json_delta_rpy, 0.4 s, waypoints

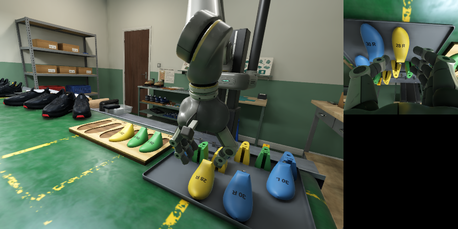R 596 204 108, -31 -3 -95, 9 -100 0, 57, tips 0 -41 176, 30 40 178, 0 39 178, -30 39 178. Base. Camera 966 358 317, -78 -57 -26, -60 80 7

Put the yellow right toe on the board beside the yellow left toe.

{"arm": {"position": {"x": -22.6, "y": -2.5, "z": -67.1}, "rotation": {"roll": 0.0, "pitch": 0.1, "yaw": 0.0}, "grip": 0.42, "thumb": {"thumb_x": 0.0, "thumb_y": -3.0, "thumb_z": 0.0}, "index": {"index_x": 0.0, "index_y": 3.0, "index_z": 0.0}, "middle": {"middle_x": 0.0, "middle_y": 4.0, "middle_z": 0.0}, "ring": {"ring_x": 0.0, "ring_y": 4.0, "ring_z": 0.0}}, "base": {"forward": 0.1, "left": 0.0, "turn_left": 0.0}}
